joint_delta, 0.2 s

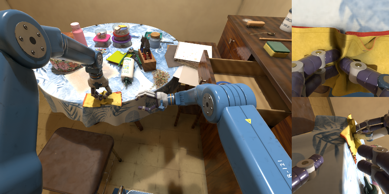R joints 102 -13 62 89 -78 -125, 599 113 769, -9 97 -21, 25 23 94, 45, tips 0 -32 145, 12 31 146, -12 31 146. L joints 131 11 82 -13 -47 103, 604 311 775, 0 4 -100, 22 -97 -4, 0, tips 0 7 143, 12 -8 145, -12 -8 145. Torso joints 560. Head 9 47. Camera 153 12 1320, 66 10 -74, 15 -99 0

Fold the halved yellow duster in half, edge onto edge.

R498500496499500502501t500500500i500500500m500500500 L499501498502497496500t500493497i500506498m500508497 E499500
